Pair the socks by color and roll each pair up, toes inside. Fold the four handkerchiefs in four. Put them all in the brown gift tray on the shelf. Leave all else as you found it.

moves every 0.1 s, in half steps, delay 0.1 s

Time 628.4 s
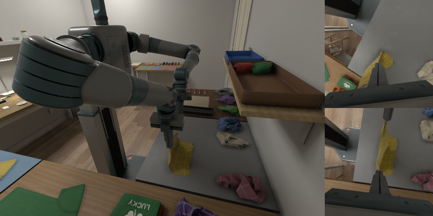C527 R499621386505599515596500471002e451517314 L515622436490594467587524542001e551544536

R449532518 L449534518
R461526515 L459526515
R473518512 L473516512
R484508507 L484508507
hold
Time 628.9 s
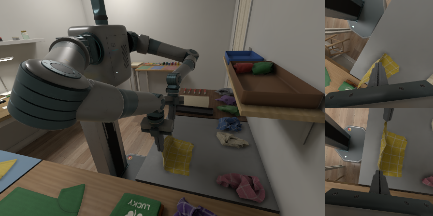C527 R490627389505599515596500471002e448523313 L506629438490594467587524542001e549550536

hold
hold
hold
R500498502
hold
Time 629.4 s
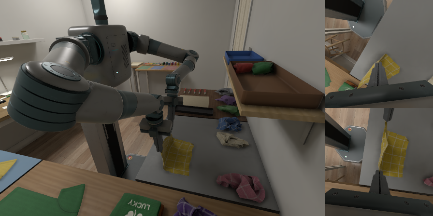C527 R490628389504599515596500471002e448523313 L505629438489594467587524542001e549550536

hold
R506498500 L506500500
R512500495 L514500495
R525502488 L527500488500498500500
R537504483498500500500 L539500483
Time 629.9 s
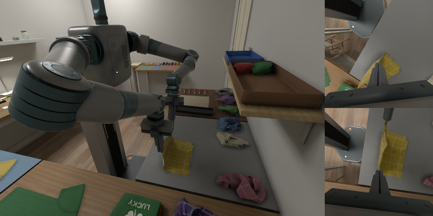C527 R492628387504599515596500471002e448523313 L508629437490594467587524542001e549550535

R545506479 L545502479
R549508478 L549506478
R547514479 L547512479
R545518479e525502510 L547516479
R543522479e523504508 L545520479
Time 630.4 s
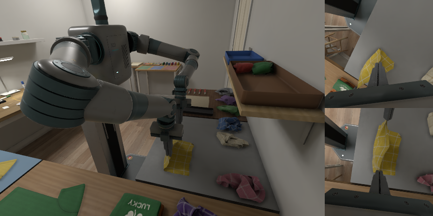C527 R502631382504599515596501471002e453523315 L518631432489594468587525543001e549548533

R543524479e525506510 L545524479
R541530479e527510512 L541530481
R539534481 L539534483
R535538483 L535538485
R533540484 L535538483
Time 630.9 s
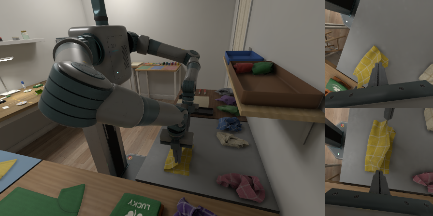C527 R512638378504599515596501471002e458525318 L528638428489594468587525543001e549551530

R531540486 L531540486
R529542486 L529542486
R525544488 L525544488
R521544490 L521544490
R516536495 L516534495
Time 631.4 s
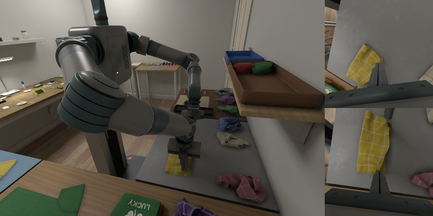C527 R518648374504599515596501471002e462531321 L534648424489594468587525543001e547556526

R508524497 L510524499
R504512500 L502512502
hold
L498500502
hold
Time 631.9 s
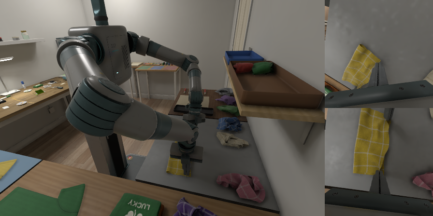C527 R519651374504599515596500471002e463533321 L535652424490594467587524543001e546557525

hold
R500500502500500500510 L502498502500500500510
R502500500500500500511 L504496504500500500516
R504498500 L508496505
R508496499500500500509 L511494507500500500511
R510496499 L511494509
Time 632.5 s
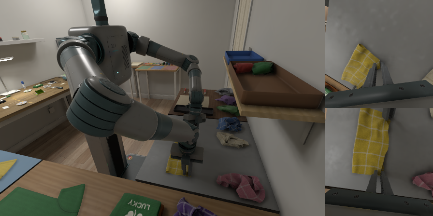C527 R520652373504599515596500471022e464533322 L536651424489594467587525543027e547557526

R512496499500502500506 L513494509500500500508
R510492499 L513490509
R508486499 L511482507
R504474498e504482500 L506472506
R502464500 L502464504
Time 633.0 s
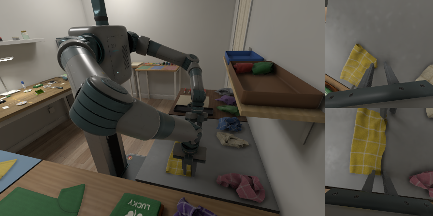C527 R523650373504599515595501470028e465532322 L539649426489594468587525543036e547555527

R496460500 L496462500498496500500
R490464505502498498495 L488464497498492502494
R478476506504500498500 L473474488501482508500
R469484510506500498493 L460482479501474512495
R463492511508500497500 L448490474501468514500
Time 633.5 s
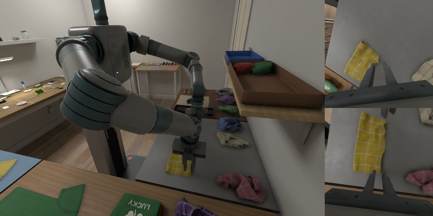C527 R521644373505598516595500470019e460528319 L537642424489594467583527549025e548553527

R459494513508500497497 L444494472501466514494
R459494513510500497500 L444494472499466514500
R457494513510500497496 L446494472499464516495
R457494513510500497500 L444494472499464516500
R457494513508500497497 L444494470501464514496
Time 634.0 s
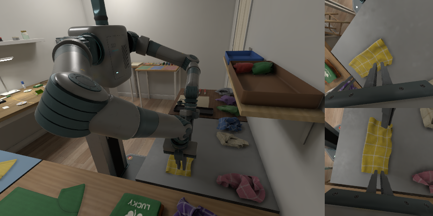C527 R512643375507597523595500470012e451529315 L525641418488592464564535569014e546559523

R457494515508500497500e469498488 L444494470501466514500e488524473
R457496513508500497500 L444494472499466514497
R459494513510500497500 L446494472499466516500
R459496513510500497492 L448496474499466514495
R467496512 L456494477499472512500
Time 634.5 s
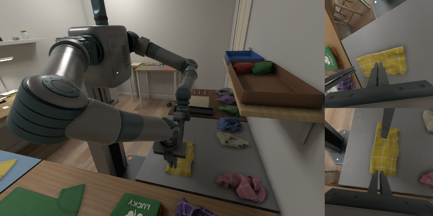C527 R503642378510595529595500470000e442529312 L513640411487591461539541583000e542565518

R475496510504500500500 L467496484501480508500
R486496507502500500500
R494496504502500500500 L492498497500496502500
hold
R498498502 L498498502
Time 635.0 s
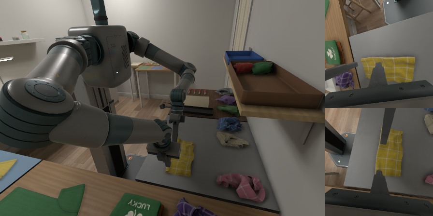C527 R499641379510594532595500470000e439529311 L508640408488591460527542587000e541568516

hold
L498498502
R498502504 L496502494
R498506506 L491506487
R499512510 L484512473
R499516514 L481516461
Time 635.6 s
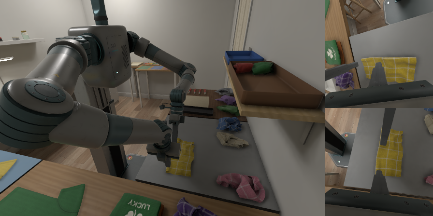C527 R499642379510594533595500470000e440530311 L507641406488591460527542587000e540569513

R499520516 L477518454498500500500
R499522516500498500500 L477520454
R499526514 L479526461
R499530510 L484530471
R498530506 L489530485
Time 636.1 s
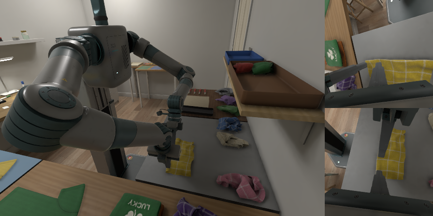C527 R499647382510594533596500471000e443533313 L503645397487591459527543586000e536572505

R498526504 L494524494
R498516504e512506505 L496514500
L498506502
hold
hold
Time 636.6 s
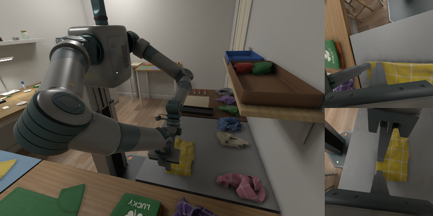C527 R499652382510594533596500471000e445535314 L502650394488590459527543586000e534575503

hold
R498500502
R498502502
R498504504
hold
R498504504
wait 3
L500502504
L502504506
L505508514
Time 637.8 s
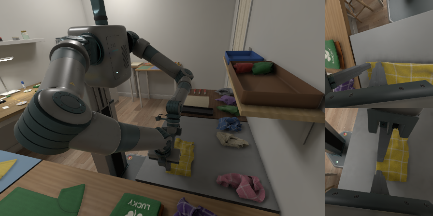C527 R499652382510594533596500471000e445536314 L502651395488590459527543586000e533575503

L508508522
L511504535502500502500
L513500545
L518498551500500500500
L516500551
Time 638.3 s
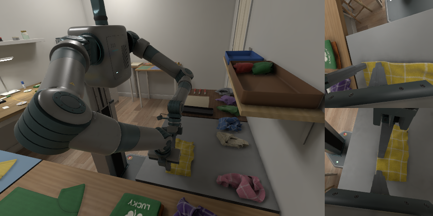C527 R499652382510594533596500471000e445536314 L504652401487591460526542587000e535575510

L516500553
L514500551
L516498553
L516498551
L516500553
